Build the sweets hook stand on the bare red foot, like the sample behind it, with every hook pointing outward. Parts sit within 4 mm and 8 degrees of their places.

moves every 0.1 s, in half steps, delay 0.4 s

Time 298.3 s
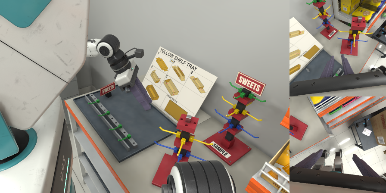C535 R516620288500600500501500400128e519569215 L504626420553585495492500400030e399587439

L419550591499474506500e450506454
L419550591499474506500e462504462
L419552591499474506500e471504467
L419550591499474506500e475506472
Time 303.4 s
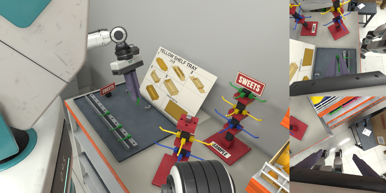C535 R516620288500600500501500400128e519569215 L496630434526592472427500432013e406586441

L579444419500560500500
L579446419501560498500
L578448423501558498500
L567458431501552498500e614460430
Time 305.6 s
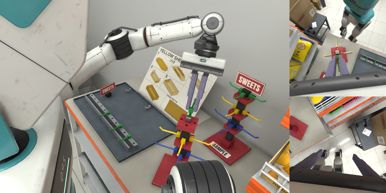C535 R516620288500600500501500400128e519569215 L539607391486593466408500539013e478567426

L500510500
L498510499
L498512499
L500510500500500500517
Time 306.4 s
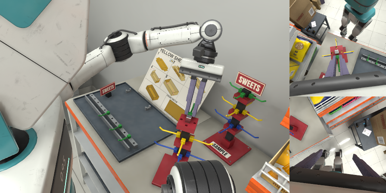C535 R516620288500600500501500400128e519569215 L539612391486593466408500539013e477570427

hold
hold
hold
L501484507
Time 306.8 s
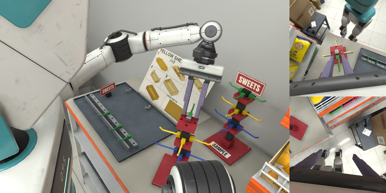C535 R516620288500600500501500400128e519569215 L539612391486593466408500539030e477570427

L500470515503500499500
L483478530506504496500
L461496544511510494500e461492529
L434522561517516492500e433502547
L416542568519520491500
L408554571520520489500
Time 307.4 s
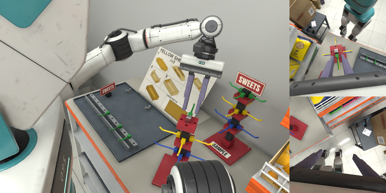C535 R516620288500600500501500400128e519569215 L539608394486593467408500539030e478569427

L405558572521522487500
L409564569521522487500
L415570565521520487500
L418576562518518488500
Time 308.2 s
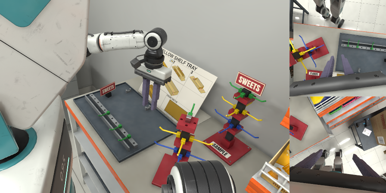C535 R516620288500600500501500400128e519569215 L504629422498600498422500563030e438578444

L431590553513516486500e381522457
L437586549513514486500
L446580539510512487500
L463564525506508492500
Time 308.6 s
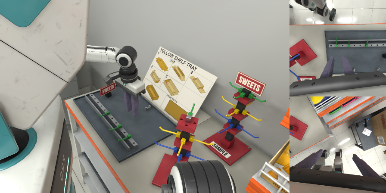C535 R516620288500600500501500400128e519569215 L487648434509599508432500573030e411584443

L483544514503504497500
L495524507
L499510502500500500500
hold
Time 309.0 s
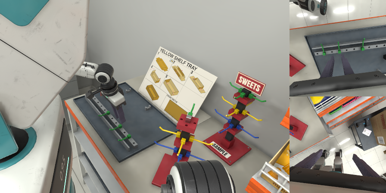C535 R516620288500600500501500400128e519569215 L474667443520597515440500580030e388587433

L500500500
hold
hold
hold
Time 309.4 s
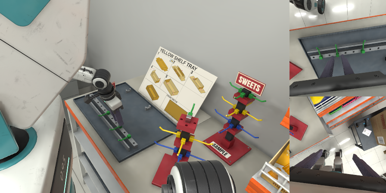C535 R516620288500600500501500400128e520569215 L473671445521597515441500581030e387586432

L502514501
L502528501e507504505
L502534501e510504507
L502528501500500500470e508502506
L500518500
L500508500
hold
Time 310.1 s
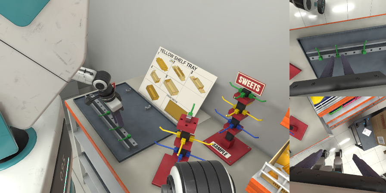C535 R516620288500600500501500400128e519569215 L473674445521597515441500580030e388586433

hold
L500502500
hold
hold
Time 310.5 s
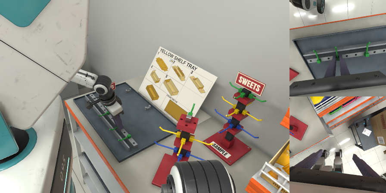C535 R516620288500600500501500400128e519569215 L474679445521597515441500580013e389586434

L500484500
L501464498500498500500
L508440486500490500500
L519424471500480500500e509510504
L535416454499464502500
L548416436497450503500
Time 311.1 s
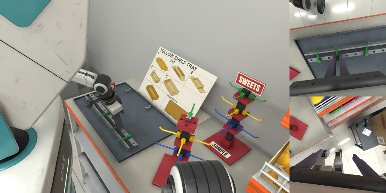C535 R516620288500600500501500400128e519569215 L474676445521597515440500580013e389586433

L552418427497444503500
L551418424497444503500
L551418424497444503500
L553418425495442502500
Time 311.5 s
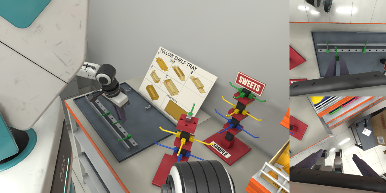C535 R516620288500600500501500400128e519569215 L479660437517597519425500566013e391587435

L553418423496442500500
L552418422496442500500e632446488
L553418423496442500500e625442474
L555420424496442498500e613438462
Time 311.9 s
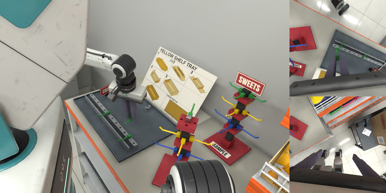C535 R516620288500600500501500400128e519569215 L489644423508597522406500535013e418584444

L557424425496442498500e594418450
L563424427498440499500e576396437
L571428433498436499500e565396426
L580436441499436497500e560408417
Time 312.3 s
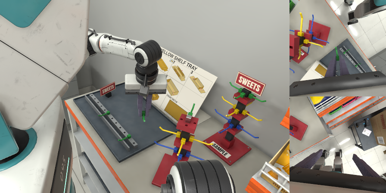C535 R516620288500600500501500400128e520569215 L502623404497598520401500487013e447573442

L593450458501434498500e564436414
L601466474502434501500e572470416
L598486486504440502500e571496422
L583504495504450502500e564510434
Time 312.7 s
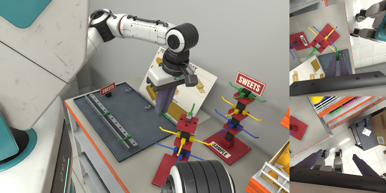C535 R516620288500600500501500400128e519569215 L516607389488598515418499443013e466553429

L553520499502470501500
L523530502500488500500
L507524503501496498500
L501512503
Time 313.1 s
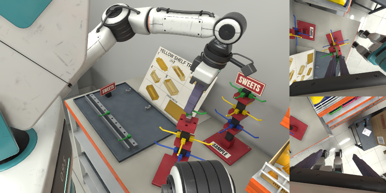C535 R516620288500600500501500400128e520569215 L537601383481598510452500412013e481544410

hold
L500502500
hold
hold
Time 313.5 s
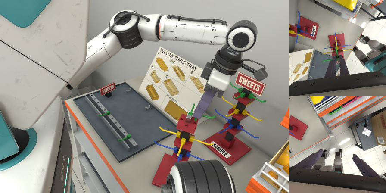C535 R516620288500600500501500400128e519569215 L542605383480598509462500408013e487547406

hold
L500502500
L500506500498500499500
L501510498
L501512498
L500512500
L500512500
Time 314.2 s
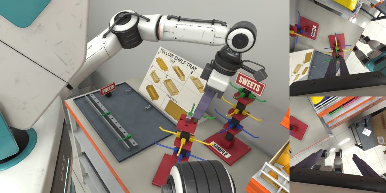C535 R516620288500600500501500400128e519569215 L542605383480598509462500408013e487548406

L500512500
L500510500
L500510500
L500512500
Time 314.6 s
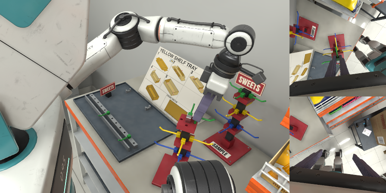C535 R516620288500600500501500400128e519569215 L542608383480598508462500408013e487549407

L500512500
L500510500500500500517
hold
hold
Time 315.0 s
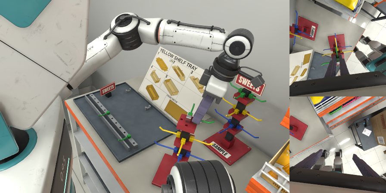C535 R516620288500600500501500400128e519569215 L542610383480598508462500408013e487550408

hold
hold
hold
hold
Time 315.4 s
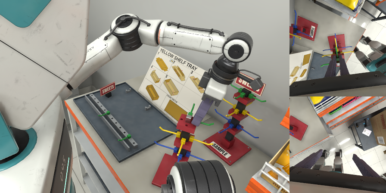C535 R516620288500600500501500400128e519569215 L542612383480598508462500408013e487550408

hold
L503482499
L502466501499498497500
L484466512498488495500e472478518
L460476532497476492500
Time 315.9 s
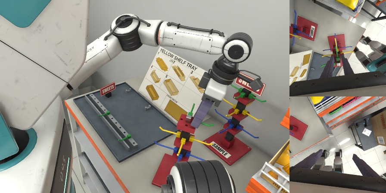C535 R516620288500600500501500400128e519569215 L542612383480598508462500408030e487550408

L435492554496464485500
L416508566496456483500
L409526569497454481500
L411544568499456482500e375542587
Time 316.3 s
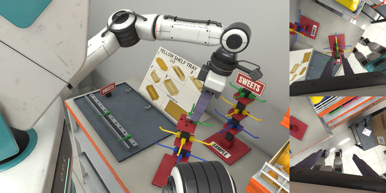C535 R516620288500600500501500400128e519569215 L540606385482598506468500405030e484548409

L417564564500458485500
L423580560501462487500
L429592556503466488500
L434598552503468488500
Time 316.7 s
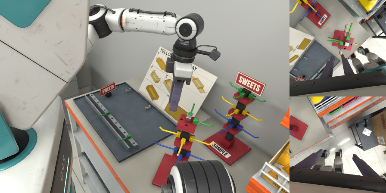C535 R516620288500600500501500400128e519569215 L522610399496600500499500400030e462550430

L440602548502470490500
L442608547504470491500
L445608546506472492500
L446606544506474492500e410566482
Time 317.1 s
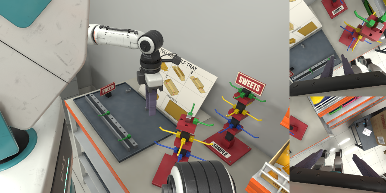C535 R516620288500600500501500400128e519569215 L506628412507600502527500404030e437566443

L449602541506476492500e418540477
L455594537506478492500e435512478
L472572525504486495500e464498488
L486548511503494499500e490492498
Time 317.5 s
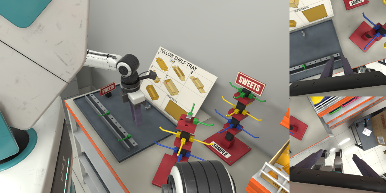C535 R516620288500600500501500400128e519569215 L493651422513599507548500412030e416587444

L497524503
L500508500
L502502501
hold
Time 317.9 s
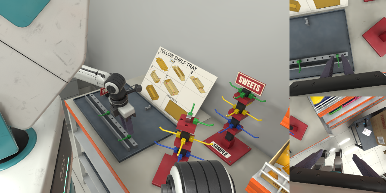C535 R516620288500600500501500400128e519569215 L485668428517598512559500419030e402592440

hold
hold
hold
L500514500
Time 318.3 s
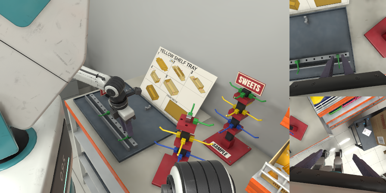C535 R516620288500600500501500400128e519569215 L485671428517598512559500419030e403591440

L500528500e511490505
L502534501e512486507
L500530500501500498470e511488505
L500518500
L500508500
hold
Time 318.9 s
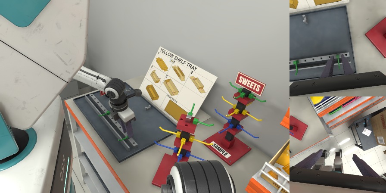C535 R516620288500600500501500400128e519569215 L485675429517598512559500419030e404590440

hold
hold
L500484500
L501464498
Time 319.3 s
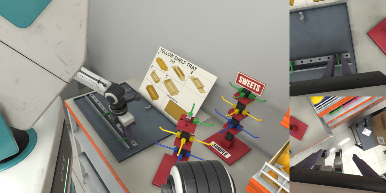C535 R516620288500600500501500400128e519569215 L485679429517598513559500419013e406588441

L508440491499498502500
L519420482499494502500
L534404467499488502500
L546398455500486500500
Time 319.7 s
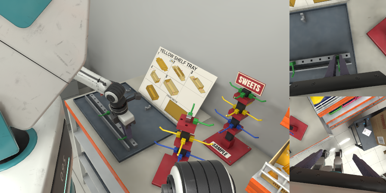C535 R516620288500600500501500400128e519569215 L485677429517598513559500419013e405588441

L554396447500484500500
L555398445497482501500
L555400443497482501500
L558402442497482501500e608438493
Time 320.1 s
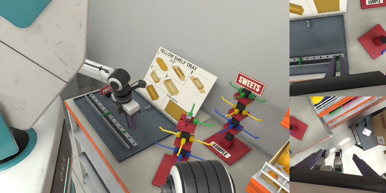C535 R516620288500600500501500400128e519569215 L491658423516598513564500423013e408588442

L561404440499480502500e608426482
L565408437500480500500
L566414433498480499500
L570418430498478499500
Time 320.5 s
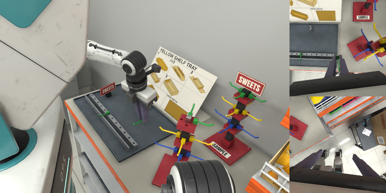C535 R516620288500600500501500400128e519569215 L503636411514598515573500432013e429580445

L573426429498478499500
L573434429498478499500
L563452436498480499500e568454434
L550472450500484500500
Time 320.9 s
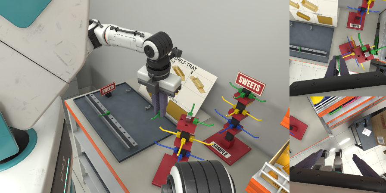C535 R516620288500600500501500400128e520569215 L517616397510598516583500445013e453564439

L531498470501490498500
L514516489
L505518498
hold
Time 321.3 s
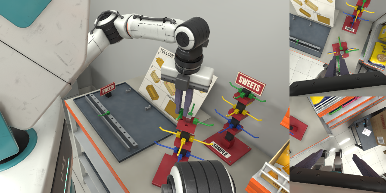C535 R516620288500600500501500400128e520569215 L531603383507598517591501459013e472553424

L500504500
hold
hold
hold
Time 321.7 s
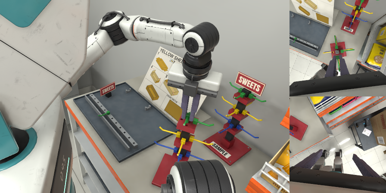C535 R516620288500600500501500400128e519569215 L535605380507598517592500462013e477552420

hold
L498502499
L499506497
L501510498
L500510500499500502500
L500512500
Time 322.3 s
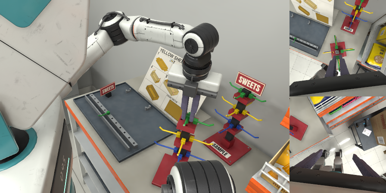C535 R516620288500600500501500400128e519569215 L535606380507598517592500462013e477552421

L500512500
L500512500
L500512500
L499512502
